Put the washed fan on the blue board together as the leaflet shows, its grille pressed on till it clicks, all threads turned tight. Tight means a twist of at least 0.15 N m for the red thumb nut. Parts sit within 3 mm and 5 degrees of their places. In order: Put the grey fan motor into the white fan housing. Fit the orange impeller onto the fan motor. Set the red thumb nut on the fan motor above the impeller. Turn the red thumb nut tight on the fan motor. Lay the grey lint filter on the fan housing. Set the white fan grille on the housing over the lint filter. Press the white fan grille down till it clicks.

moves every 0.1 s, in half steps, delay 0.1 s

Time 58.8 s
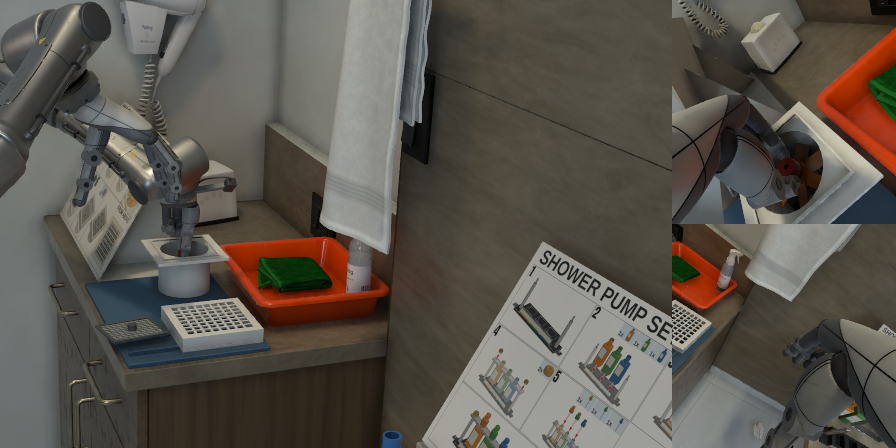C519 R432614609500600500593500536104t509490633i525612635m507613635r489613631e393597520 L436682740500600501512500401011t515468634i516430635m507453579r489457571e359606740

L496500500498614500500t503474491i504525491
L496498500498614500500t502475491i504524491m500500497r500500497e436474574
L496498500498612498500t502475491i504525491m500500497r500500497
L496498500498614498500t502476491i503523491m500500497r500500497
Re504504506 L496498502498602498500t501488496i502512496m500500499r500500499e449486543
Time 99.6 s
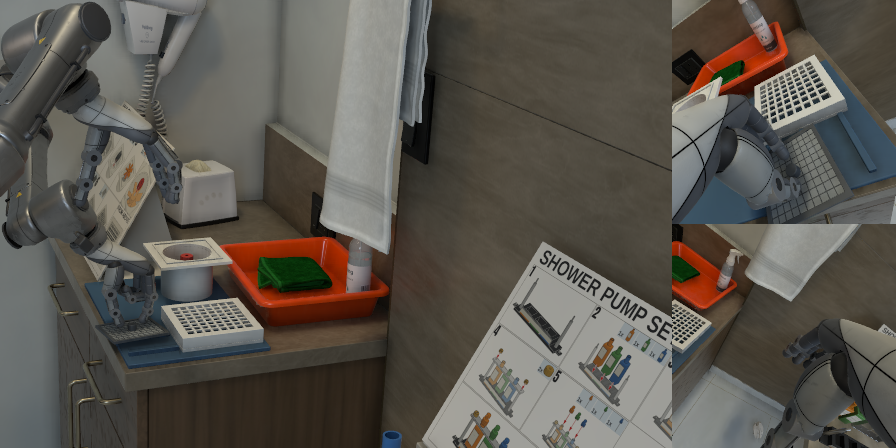C519 R432614609500600500593500536104t509490633i525612635m507613635r489613631e393597521 L420695685505599491416499446013t515470634i516428635m507453580r489457571e352613748

L498502500
hold
Lt500498500i500502500
Lt501495500i501505500
Lt501495500
Lt501495500i501505500
Lt501495500i500505500
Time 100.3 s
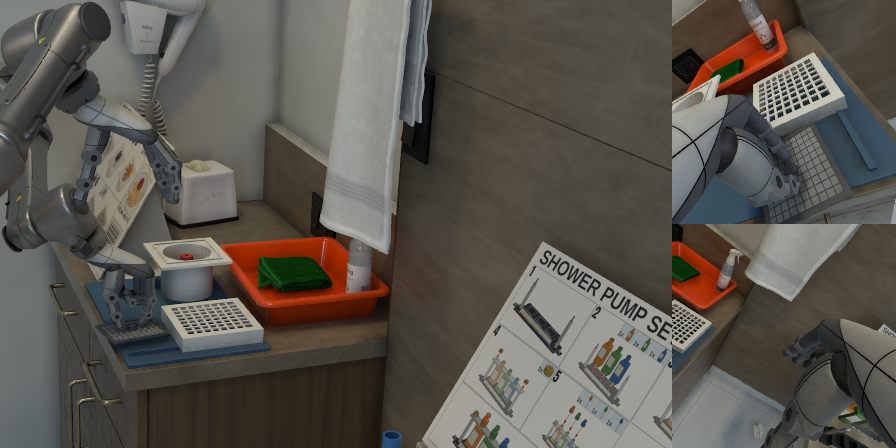C519 R432614608500600500593500536104t509490633i525612635m507613635r489613631e393597521 L421696685505599491416499446007t516466634i517433635m507453580r489457571e353614748

Lt500498499i500502499
Lt500494498i500505498m500500498r500500499
Lt500491497i501509497m500500496r500500497
Lt501490497
Lt501490497i502509497m500500497r500500497
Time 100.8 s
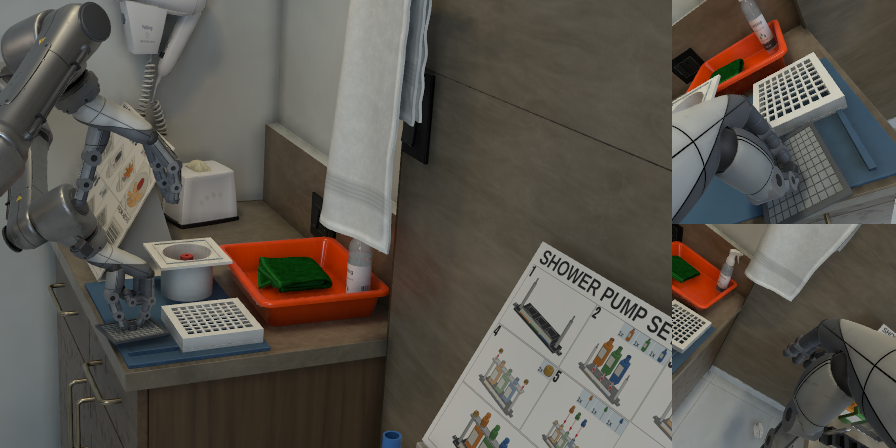C519 R432614608500600500593500536104t509490633i525612635m507613635r489613631e393597521 L421696685505599491416499446003t516463634i517436635m507453579r489457570e353614748

Lt501489497m500500497r500500497
Lt500493498i501506498m500500497r500500497
Lt500496499i500503499m500500497r500500497
L498496502t500497499m500500497r500499497
L498482502t500496499
